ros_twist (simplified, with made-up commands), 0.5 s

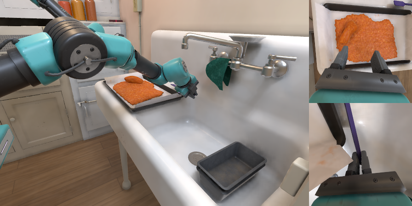R 938 6 907, 67 13 -73, 73 5 68, 9. L 681 347 1018, 59 -10 -80, -11 -99 4, 62. Camera 445 -546 1203, 41 80 -44, 89 -45 1

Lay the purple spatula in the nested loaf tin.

right_twist: {linear: {x: -0.123, y: -0.106, z: 0.050}, angular: {x: 0.19, y: 0.18, z: -0.53}}
right_gripper: {position: 0.007}
left_twist: {linear: {x: 0.000, y: 0.000, z: 0.000}, angular: {x: 0.00, y: 0.00, z: 0.00}}
left_gripper: {position: 0.062}
